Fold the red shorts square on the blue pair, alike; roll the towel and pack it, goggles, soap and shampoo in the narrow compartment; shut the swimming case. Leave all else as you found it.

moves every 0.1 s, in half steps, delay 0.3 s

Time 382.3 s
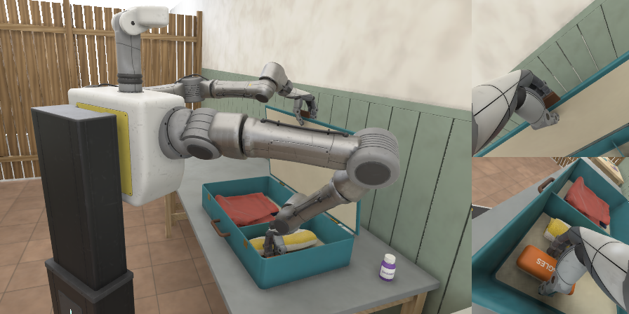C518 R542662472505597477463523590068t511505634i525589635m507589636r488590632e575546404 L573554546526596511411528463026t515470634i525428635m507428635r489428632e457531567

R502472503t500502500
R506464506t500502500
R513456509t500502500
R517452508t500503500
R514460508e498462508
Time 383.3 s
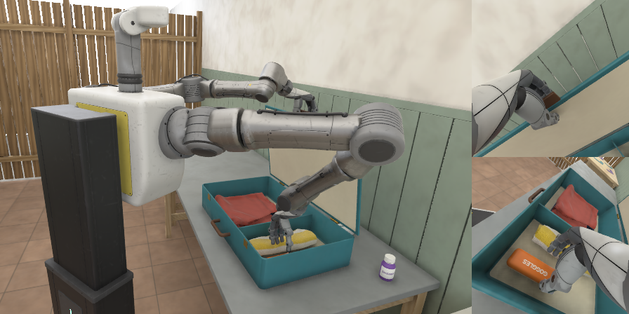C518 R547648475505597478463523590064t512510634i525590635m507591636r488591632e574533403 L573554546526596511411528463026t515470634i525428635m507428635r489428632e457531567

hold
R497500502
hold
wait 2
R510478501502502499500
R527456502503506501500
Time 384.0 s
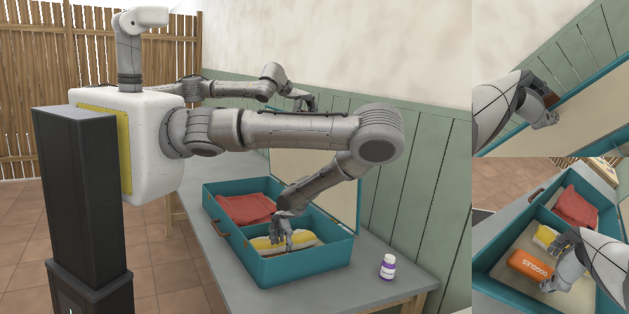C518 R547648475505597477463523590064t512511634i525590635m507591636r488591632e574533404 L574554546526596511411528463026t515471634i525428635m507428635r489428632e457531567

R536448501503508501500
R540448501503508501500
R543454497503506501500
R543460494503506501500
R543468485504512500500
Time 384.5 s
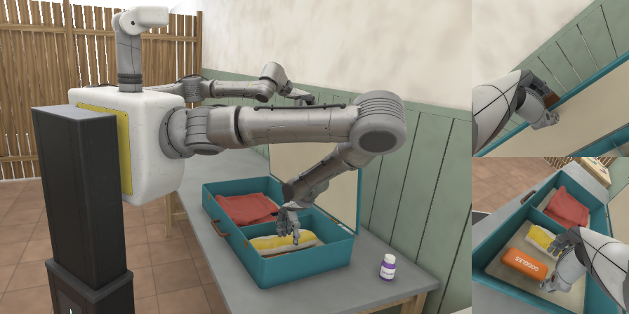C518 R555638476503598480467520592064t512511634i525590635m507591636r488591632e571525399 L573554546526596511411528463026t515471634i525428635m507428635r489428632e457531567

R543472478504518500500
R546474464503518501500
R550476455503518501500
R550478445504518500500
R552482437504518500500
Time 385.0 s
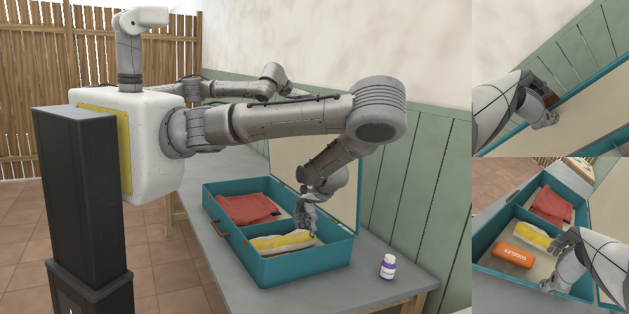C518 R569629469500599484480516597064t512511634i525590635m507591636r488591632e564519389 L573554546526596511411528463026t515471634i525428635m507428635r489428632e457531567

R554488428503518501500
R552492429503516501500
R531494455502510499500
hold
hold
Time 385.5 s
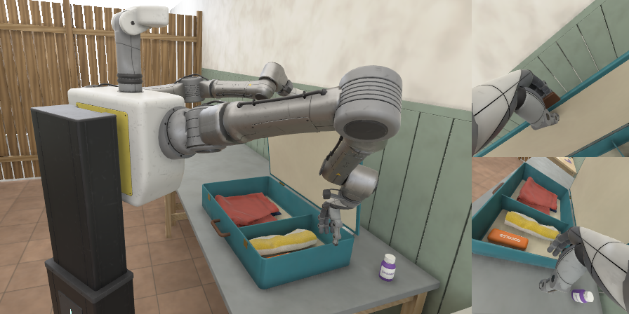C518 R583626452497599489496511599064t512511634i525590635m507591636r488591632e555515377 L573554546526596511411528463026t515471634i525428635m507428635r489428632e457531567

hold
R522496486500512500500t500499500i500502500m500502500r500502500e500510496
R549496472502522499500t499495500i500506500m500505500r500506500e496506493 L493498497
R555494470503524498500t499492500i500509500m500508500r500509500 L486500492e498494501
R552496474503524498500t498490500i500510500m500510500r500510500 L478500490498500501500e494496506
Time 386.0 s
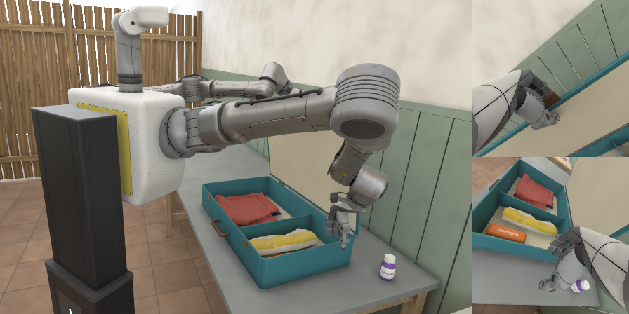C518 R586626450497599488500512599064t512511634i525591635m507591636r488591632e553516375 L573554547526596511411528463026t515471634i525428635m507428635r489428632e457531567

R551494484503526498500t498489500i500510500m500511500r500511500 L470502490e490504511
R549494491502526496500 L464504487499500503500
R547494499502524496500 L460508485
R543494504503524498500 L456508483499500503500
R542494511502524499500 L452512480498500504500
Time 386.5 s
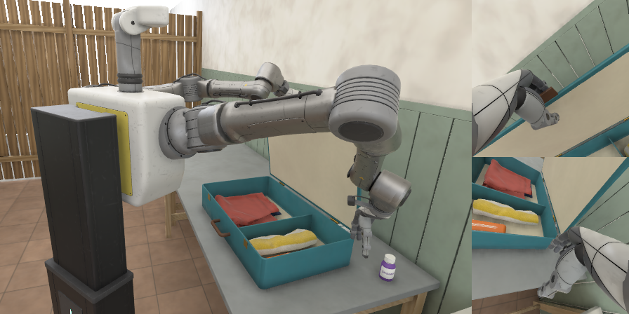C518 R601625445496600492524508597093t510496634i525606635m507606636r488606632e553515375 L568555544525596510411527463026t515470634i525428635m507428635r489428632e454531570

R541494519499526498500 L448514478499500506500
R540494527499526498500 L446516477499500506500
R539494532500524500500 L443520477497500507500e480508517
R537494533500524500500 L441524478497500507500e480510517
R535494537499526498500 L440528476e480514517
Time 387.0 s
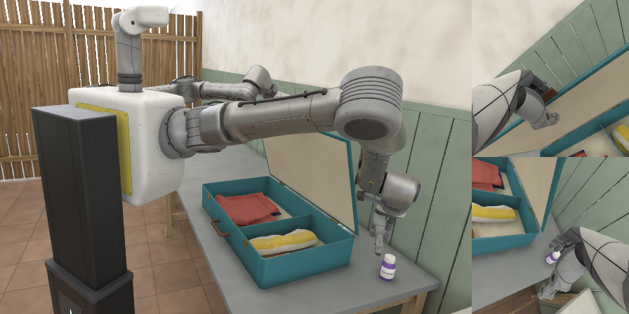C518 R615624450494600495548508587095t509495634i525606635m507607636r488607632e558516380 L554559538522597509410524462026t515470634i525428635m507428635r489428632e448534575

R533496538499526498500 L439532474496502500500e475522520
R531496537500524500500 L438538473492506495500t500499500e468540525
R525496543500522500500 L437542478492510486500
R522498550498522501500 L435546479491516478500
R518500559498522501500 L438550480489520474500
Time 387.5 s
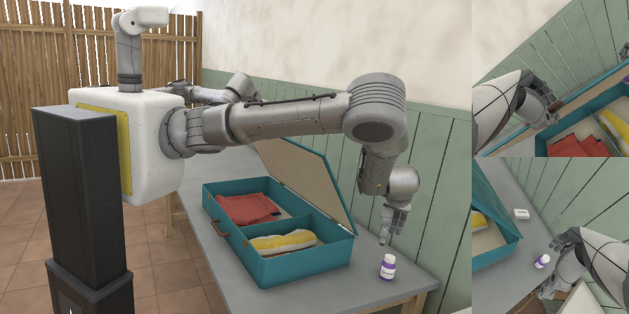C518 R624624459492600495566509575095t509495634i525606635m507607636r488607632e564519388 L539567532522597506410523463027t515471634i525428635m507428635r489428632e441540581

R515500566498520501500 L441552481487520472500
R512504572499520503500e531514565 L443556481490520473500t500499500
R508504577499522503500 L448558481490522473500
R505504579498522501500 L452560483493522474500
R502506579498520501500 L453560485495522473500
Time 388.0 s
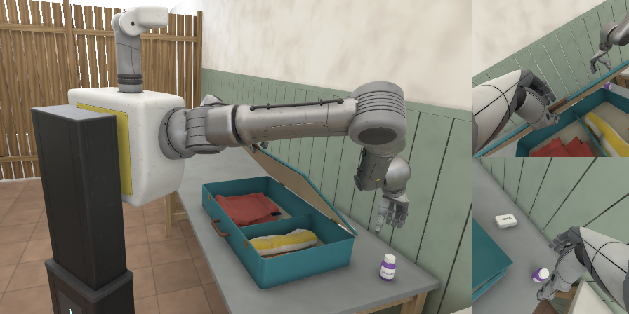C518 R630625478487599496580512558095t509495634i525606635m507607636r488607632e571523401 L523582526547588490413544477027t515471634i525428635m507428635r489428632e421567588

R497508578499520503500 L458558486494522471500e398606469
R494508577499520503500 L462558488495520470500e399604455
R492510578498516501500 L468558490497518469500e406600444
R490514577499514498500 L470556490498516471500e415594433
R486520580501512497500 L474552493501510476500t500498500e429588424
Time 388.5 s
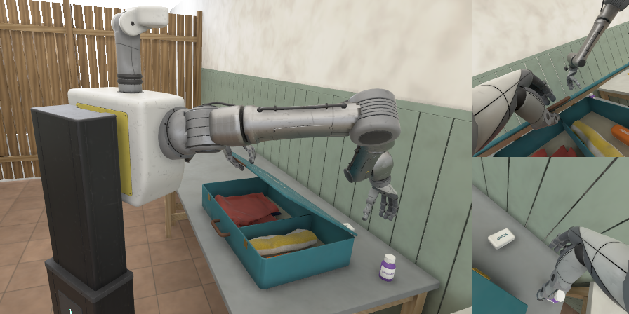C518 R630627500484599497590516541095t509495634i525606635m507607636r488607632e578528419 L513597521565572476424565490027t515471634i525428635m507428635r489428632e394596582

R484522583502512499500 L479548492504504481500e443580417
R483526582500512500500 L481544493505502485500e456568422
R483530574499512498500 L484536493503500486500e464554431
R482532566501512497500 L488530496503500489500t500499500e474540443
R483532556502512499500 L491524496503500493500e483526458
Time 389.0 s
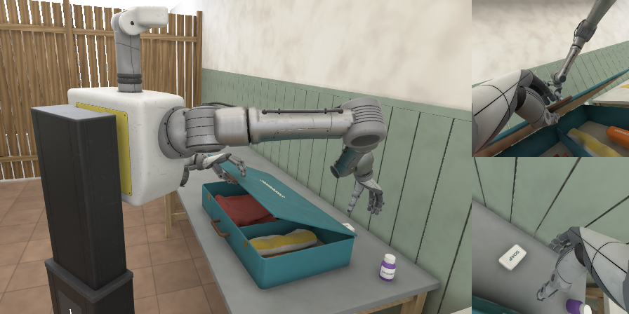C518 R627633520483599499594516531095t509495634i525606635m507607636r488607632e580535440 L508609519576560474437578496026t515470634i525428635m507428635r489428632e375619561

R484536543502508499500 L493514497e492512479
R486538535501504497500 Le501502497
R488542526501504497500
R489542521501502497500
R493526511
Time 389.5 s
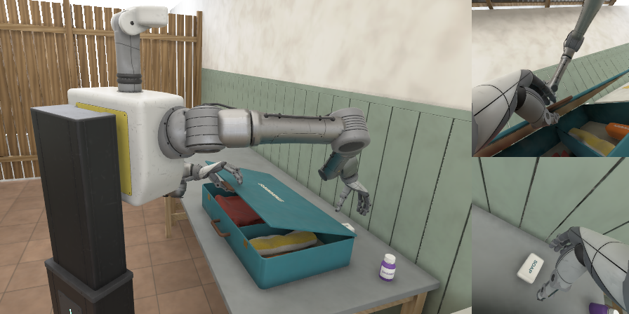C518 R624645535484599501596515523095t510495634i525606635m507607636r488607632e578545455 L506614519579556475442581497026t515470634i525428635m507428635r489428632e370626551

R497506502501500497500
hold
R496496498
Lt500500499
R497504499
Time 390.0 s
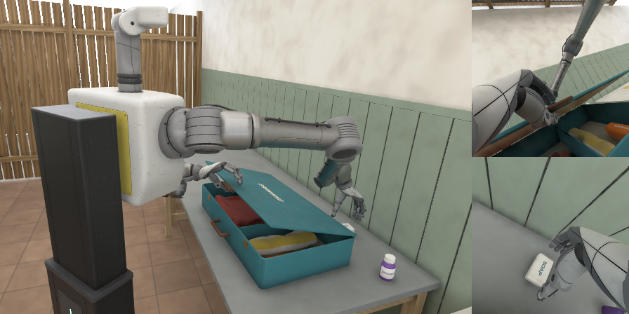C518 R623650537486599501597514522095t510495634i525606635m507607636r488607632e577550458 L506614519579556475442581497026t515470634i525428635m507428635r489428632e370626551

R498512501
R499520503501502497500 Lt500499500
R499526503
R498536501499500498500e490528522
R500540500499500498500e489530524
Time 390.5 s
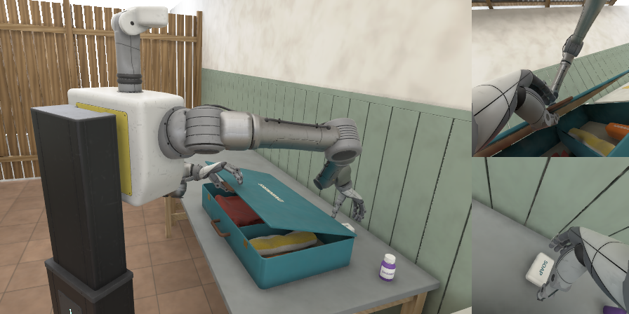C518 R623654538487599501597513521095t510495634i525606635m507607636r488607632e577552459 L506614519579556475442581497027t515471634i525428635m507428635r489428632e371626551

R498536501e489532521
R499530498
R497524499 Lt500498500
R497516499
R497506499
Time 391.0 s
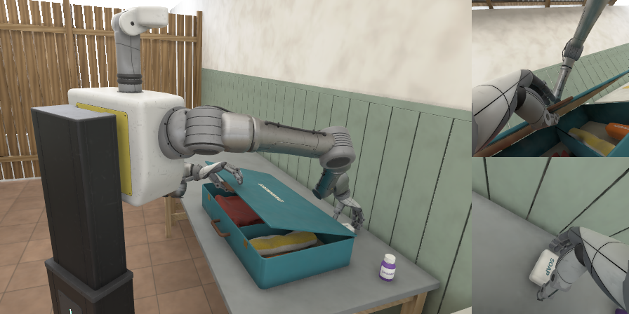C518 R624663538487599501597513521095t510495634i525606635m507607636r488607632e575559463 L506614519579556475442581497027t515471634i525428635m507428635r489428632e370626551

hold
Lt500498500
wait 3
Lt500497500
hold
hold
Rt500502500i500497500m500497500r500498500
Rt501504500i500495500m500496500r500496500
Ri500495500m500496500
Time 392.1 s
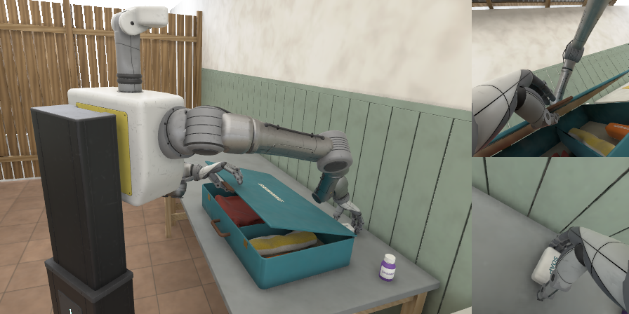C518 R624666538487599501597512521095t510495634i525606635m507606636r488607632e574561464 L506614519579556475442581497026t515470634i525428635m507428635r489428632e370626551

Rt501503500i500495500m500496500r500496500
Rt501503500i500495500m500496500r500496500
Rt501503500i500495500m500495500r500496500 Lt500499500
Rt501503500i500495500m500495500r500496500
Rt500499500i499500500m500495500r500496500
Ri500501500m500495500r500496500
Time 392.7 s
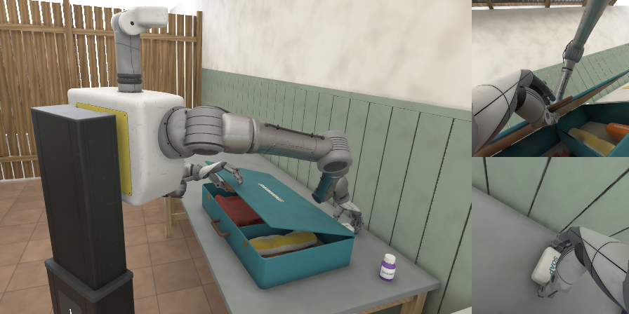C518 R624666538487599501597512521081t510501634i525598635m506600636r488601632e574561464 L506614519579556475442581497026t515470634i525428635m507428635r489428632e370626551

Rt500504500i500498500m500500499r500495500
Rt501513500i500493500m500499499r500495500
Rt501519500i499490500m500498499
Rt501518500i499490500m500495500r500498500
Rt501519500i499488500m500493500
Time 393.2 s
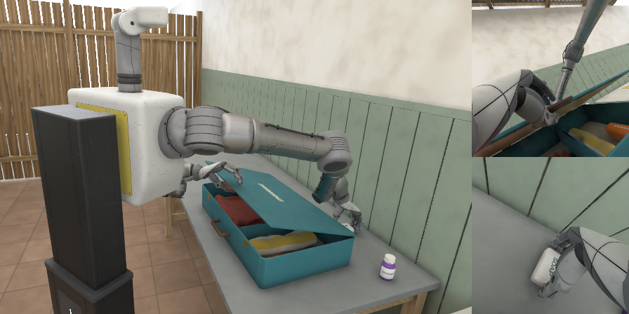C518 R624666538487599501597512521079t510501634i525596635m506596635r488595632e574561464 L506614519579556475442581497026t515470634i525428635m507428635r489428632e370626551

Rt501518500 Lt500499500
Rt500519500
Rt500519500
Rt500519500
Rt500519500
Rt500519500
Rt500519500
Rt500519500 Lt500499499
Rt500519500
Rt500519500
Rt500519500
Rt500519500 Lt500499500
Rt500519500
R499492498t500519500
R498484497t500519500
R496472498t500519500
R496462498t500519500i500489500
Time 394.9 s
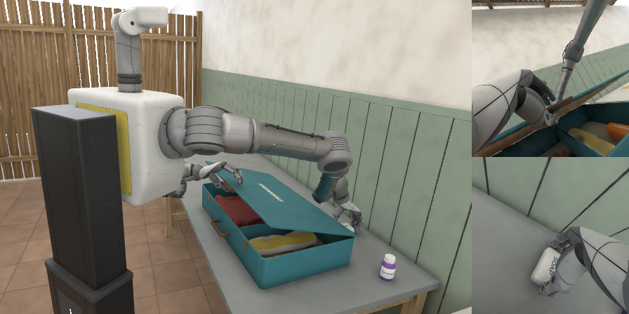C518 R624666538487599501597512521076t511503634i525595635m506595635r488595632e574561464 L506614519579556475442581497026t515471634i525428635m507428635r489428632e371626551

R500450496t499519500
R500444496t499519500
R500444488500498500500t499519500e509460487 Lt500499500
R499444484t499519500 Lt500499501
R500446481499498503500t499519500
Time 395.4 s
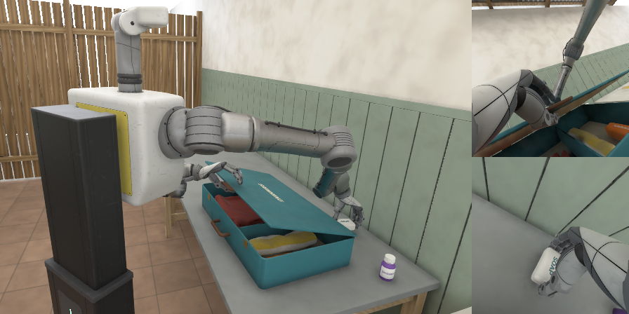C518 R624655537488599501597512521076t511503634i525595635m507595635r488595632e577554460 L506614519579556475442581497026t515471634i525428635m507428635r489428632e370626551

R499452479t499519500
R500462481498498501500t499519500 Lt500497500
R500472486t499519500
R499482491t499519500
Rt499519500
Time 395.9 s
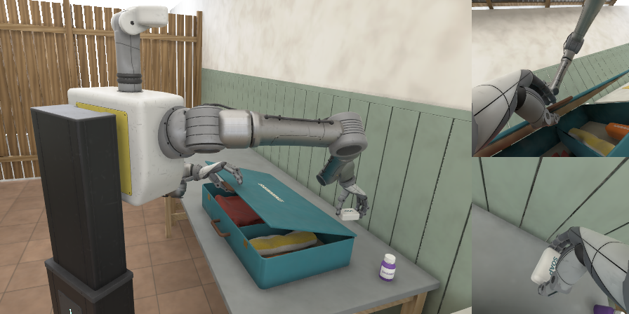C518 R625643533487599500596513523076t511503634i525595635m507595635r488595632e579544453 L506614519579556475442581497027t515472635i525428635m507428635r489428632e370626551

Rt499519500 Lt500497499
Rt499519500
Rt499519500
R501488483501496502500t499519500
R508472457500494500500t499519500
R515462437500492500500t499519500 Lt500499499
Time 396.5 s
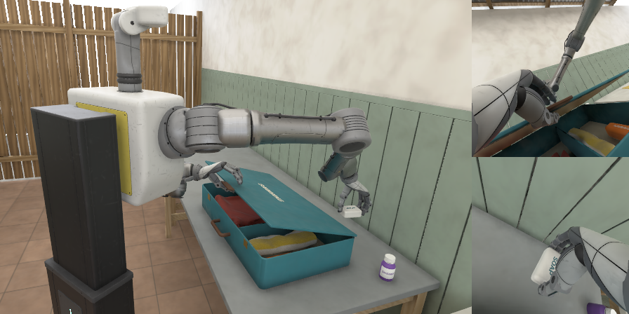C518 R625641531486599500596513523076t511503634i525595635m507595635r488595632e579543451 L506614519579556475442581497025t515469634i525428635m507428635r489428632e370626551

R514462432500490500500t499519500e503466444
R511464432500490500500t499519500e500466443 Lt500500499
R510468433500492500500t499519500e498472444 Lt500500501
R509472431498492501500t499519500 Lt500500501
R509476431498490501500t499519500r501497500
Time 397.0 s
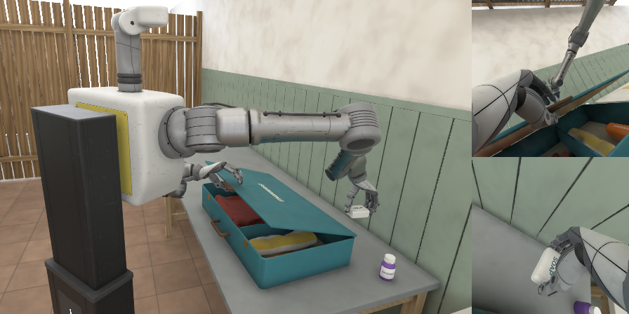C518 R629633516487599499594513531076t511503634i525595635m507595635r488595632e580535436 L506614519579556475442581497025t515470633i525428635m507428635r489428632e370626551

R506480430500490500500t499519500 L500492500
R505484426502490499500t499519500 L504482502498500504500
R503486422502488499500t499519500 L507472503498502508500
R501488419501486497500t499519500 L509466504497502511500
R498488418501486497500t499519500 L511462507495500515500
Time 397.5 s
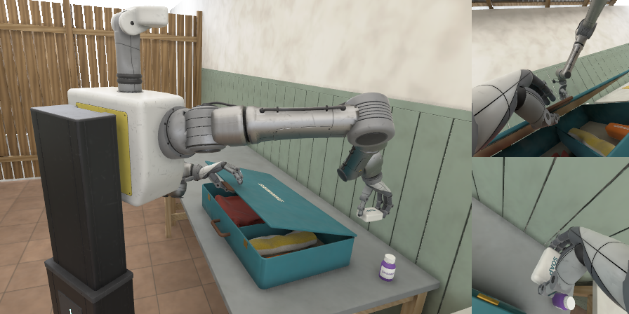C518 R631627497487599498591513539076t511503634i525595635m507595635r489595632e578529419 L507613519579556475441581496027t515471634i525428635m507428635r489428632e372625553

R494490419501488497500t499519500 L514456508495500518500
R492490420501488497500t499519500 L519452507497498521500t500498499
R490492424500488500500t499519500 L521448508500492523500
R485494427500488500500t499519500 L524444508503486527500t500497499
R483494435501488497500t499519500i499489500 L527442509502482529500t500497500
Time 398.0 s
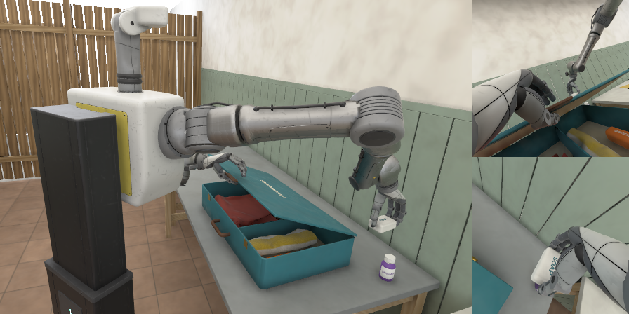C518 R631625475490599497586510551076t511503634i525595635m507595635r489595632e572524401 L511603521570566472430571493027t515471634i525428635m507428635r489428632e383607574

R477494441501490497500t499519500 L531440509505482530500
R475496445502492499500t499519500 L534438509506480529500
R472498447500494500500t499519500m500495500r499498500 L538438512506480529500
R467498447500494500500t499519500 L545438515508478528500
R464498450500494500500t499519500 L548438517510478527500
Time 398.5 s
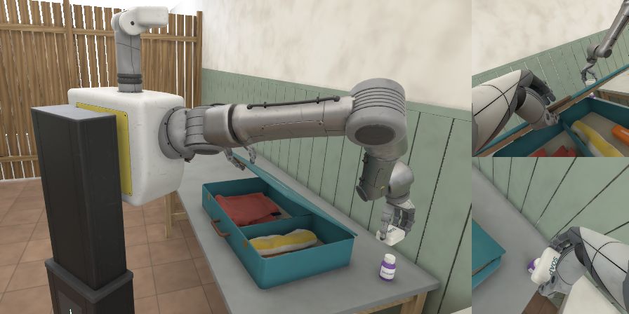C518 R627624459492600497581508559076t511503634i525595635m507595635r489595632e564520388 L518590524556581482417554484026t515470634i525428635m507428635r489428632e408580588

R460498452500494500500t499519500 L553438516511480529500e590372489
R458498456t499519500 L556440517511480529500e584376476
R458500460503496501500t499519500e475492471 L558442520511480529500
R460500466503494501500t499519500 L560446521510484524500
R461500475500494500500t499519500 L560452521510490515500
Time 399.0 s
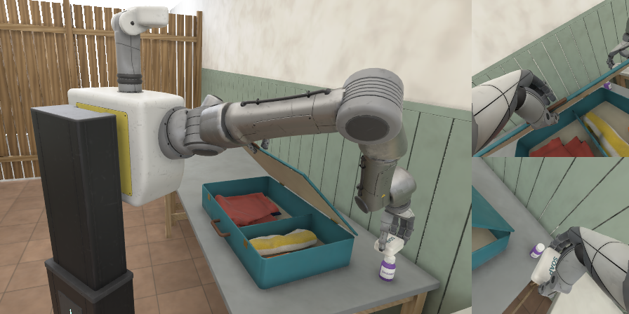C518 R618624444493600497577507563076t511503634i525595635m507596636r488595632e556515379 L532574529532595499410530469026t515470634i525428635m507428635r489428632e432548586

R461498482t499519500 L557456523509494506500t500499500
R460498492500502500500t499519500r501497500 L556462526504496500500
R457498503501504502500t499519500 L556466526501498494500
R455500512499504503500t499519500 L556470526503500493500
R455502519498506501500t499519500 L556474526503500493500
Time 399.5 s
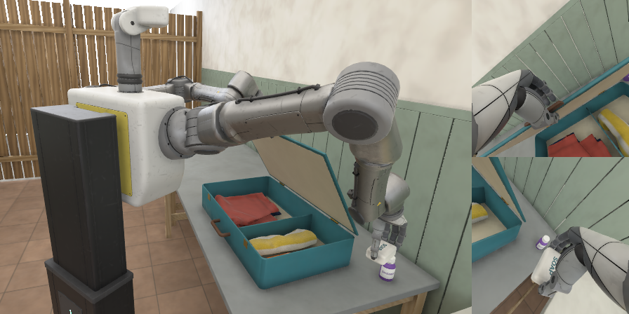C518 R608624438494600497575507565076t511503634i525595635m507596636r489595632e549515371 L549562536519598508410521462027t515471634i525428635m507428635r489428632e446532577

R456502528498506501500t499519500e507502507 L555478524503500493500t501497500e527490479
R459502533499506503500t499519500e515498517 L552482522503500493500e524492478
R463502535499506503500t499519500e521498522 L546484521503500493500e526496477
R467502542500506500500t499519500e527500528 L543488520501500494500t501496499
R470502550500508500500t499519500 L539490518501500494500
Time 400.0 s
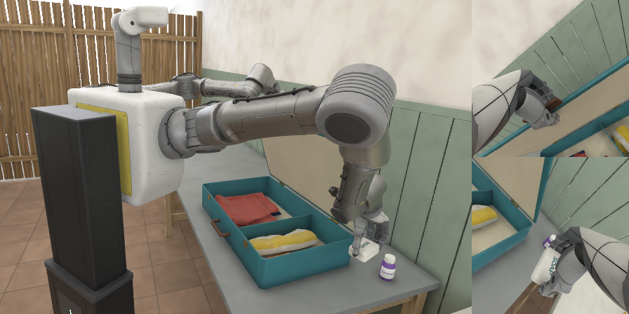C518 R597625443492600497578508562076t511503634i525595635m507596636r489595632e549515371 L563556542523597510411525463027t515471635i525428635m507428635r489428632e452528571

R471502556501510502500t499519500r500497500 L537492517501500494500
R469500564501510502500t499519500 L533494515
R468500570498512501500t499519500 L526496512502500496500
R467502572498512501500t499519500 L522496510t500499500
R470504569501510502500t499519500 L514496508t500500499
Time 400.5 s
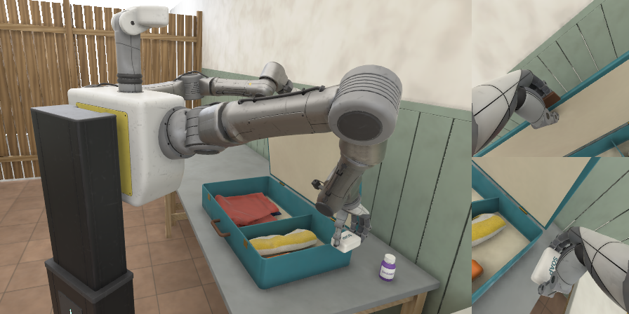C518 R589626456491600498583509555076t511503634i525595635m507596636r489595632e557517379 L576554547526596510411528463025t515469634i525428635m507428635r489428632e458528566

R474504561501510502500t500519500 L504496502501500497500t500501500
R478508552500510500500t500519500
R482514547500508500500t500519500
R487522543500506500500t500519500
R495530541500506500500t500519500 Lt500501500
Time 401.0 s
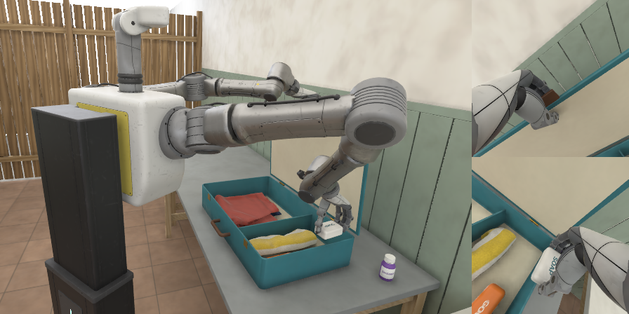C518 R582628475489599498588511546076t511503634i525595635m507596636r489595632e568522394 L581553549527596511412530463026t515470634i525428635m507428635r489428632e460529563

R499534536500508500500t500519500
R501536528500508500500t500519500
R502538515t500519500e516522544 L494498499
R501538506t500519500
R501536502t500519500
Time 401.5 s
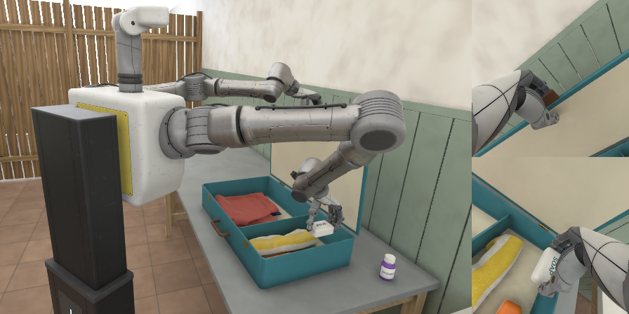C518 R581636486488599499591511539076t511503634i525595635m507596636r489595632e575530408 L581553549528595512412530463026t515470634i525428635m507428635r489428632e460529563

R502536499t500519500
R503538501t500519500
R503540501t500519500r499497500
R500542500t500519500
R500544500t500519500
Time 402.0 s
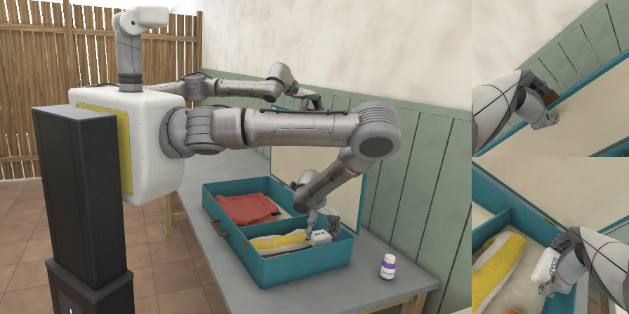C518 R582648488488599499592511538076t511503634i525595635m507596636r489595632e577536414 L580553549528595512412530463026t515471634i525428635m507428635r489428632e460529563

R500534500t500519500
Rt500519500
Rt500519500
R497496499t500519500
Rt500519500
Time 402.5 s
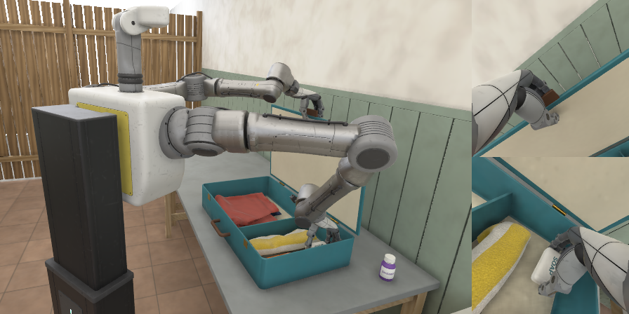C518 R583659488488599499592511538076t511503634i525595635m507596636r488595632e579543417 L581553549528595511412530463026t515471634i525428635m507428635r489428632e460529563

Rt500519500
R497498499t500519500
R497504499500502500500t500519500r501497500
R497510499t500519500
R497512499t500519500e504508514
R497512499t500519500
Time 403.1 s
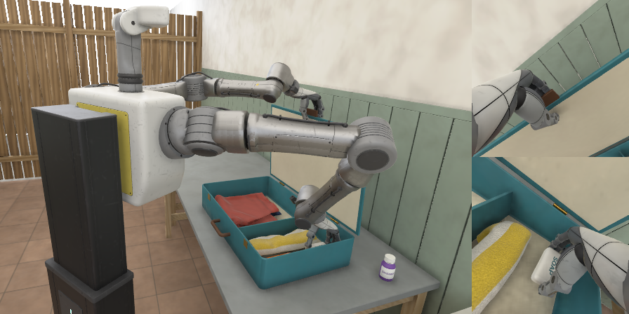C518 R583659488488599499592511538076t511503634i525595635m507596636r488595632e579543418 L580553549528595511412530463026t515471634i525428635m507428635r489428632e460529563

R500510500t500519500
R499506498t500519500
R497502499t500519500
R496502500t500519500
Rt500519500
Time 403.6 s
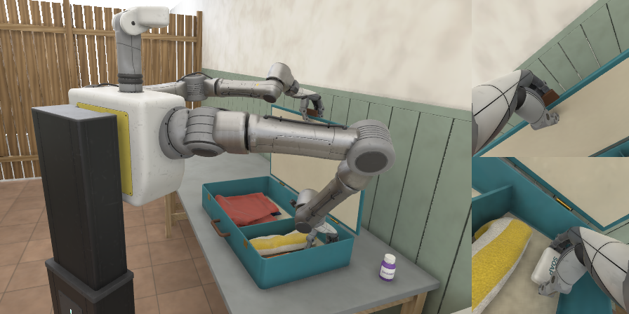C518 R583663488488599499592511538076t511503634i525595635m507596636r489595632e579545420 L580553549528595511412530463026t515471634i525428635m507428635r489428632e460529563

Rt500519500
Rt500519500
Rt500519500
Rt500514500i499492500m500496500r500498500
Rt500505500i500497500m500499500r500499500
Rt500499500i500501500m500501500r500501500
hold
Ri500501500m500501500r500501500
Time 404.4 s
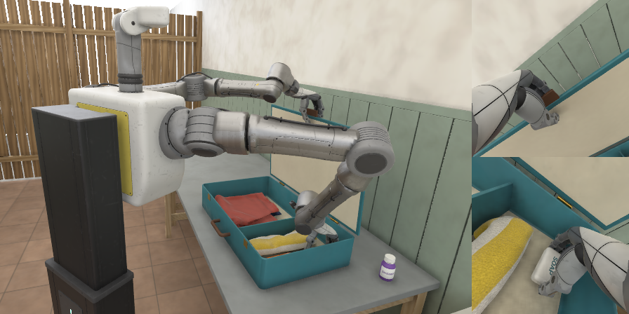C518 R583664488488599499592511538077t511503634i525595635m507596636r489595632e579546420 L580553549528595511412530463026t515471634i525428635m507428635r489428632e460529563

Rt500499500i500501500m500501500r500501500
Rt500498500i500503500m500503500r500503500
Rt499496500i500504500m500504500r500504500
Rt500498500i500505500m500505500r500505500
Rt500501500r500504500
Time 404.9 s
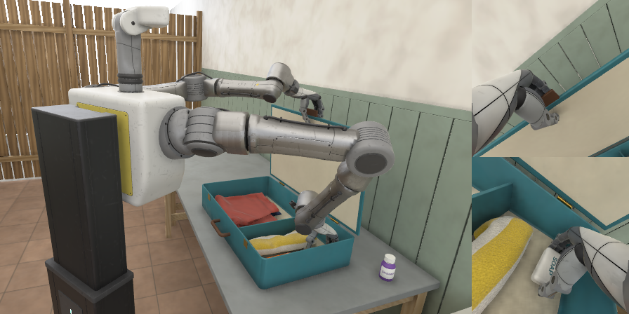C518 R583664488488599499592511538082t510500634i525598635m507598636r489597632e579546420 L580553549528595512412530463026t515471634i525428635m507428635r489428632e460529563

hold
Rt500501500
Ri499500500
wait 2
R497488499
R497476499
R497460499
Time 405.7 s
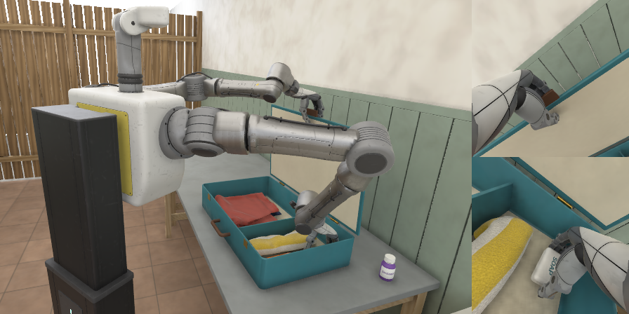C518 R583664488488599499592511538087t510499634i525603635m507603636r489603632e579546420 L580553549528595511412530463026t515471634i525428635m507428635r489428632e460529563

R497448499
R494438499
R493434497e494454483
R491438496
R491444496
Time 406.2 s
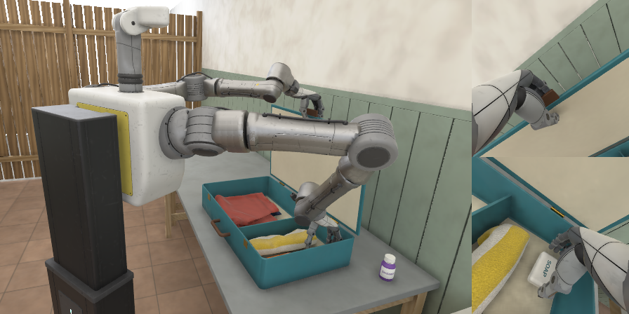C518 R583653488488599499592511538087t510499634i525603635m507603636r489603632e578539415 L580553549528595511412530463026t515471634i525428635m507428635r489428632e460529563

R491458496
R492472498
R496484500
R497494499
hold
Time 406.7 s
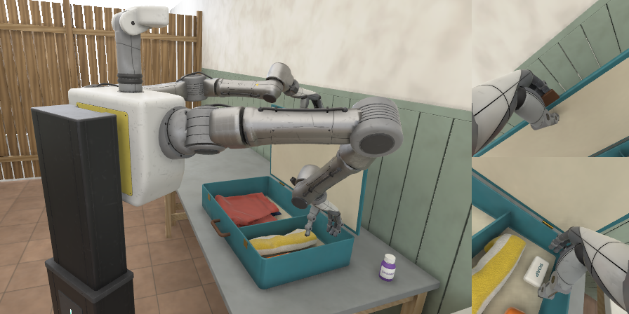C518 R581640487488599499592511538087t510499634i525603635m507603636r489603632e576530410 L580553549528595512412530463026t515471634i525428635m507428635r489428632e460529563

hold
R495488492499498498500t501504500i500496500m499497500r500498500
R494476483t501506500i500495500m499496499r500496500
R496464472501496497500i500495500m500496500
R498456463501494494500t501503500i500496500m500495500r500496500
R503458456501492494500t500506500i500497500m500498500
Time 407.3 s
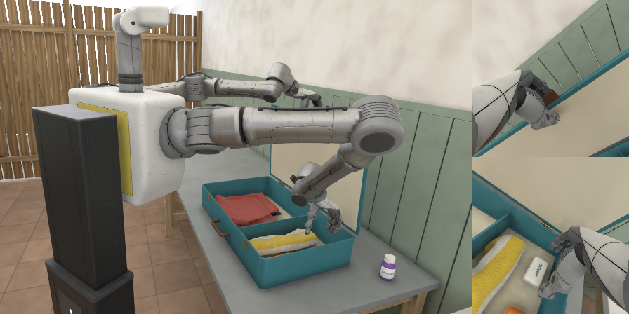C518 R581638486489599499592511538083t511502634i524600635m506601636r489602632e575529407 L581553549528595511412530463026t515471634i525428635m507428635r489428632e460529563

R510462449501492494500t500501500i500499500r500500499
R520470442501490494500m500499500r500499500
R532478438500490493500
R541484437501490494500
R546486438501490494500
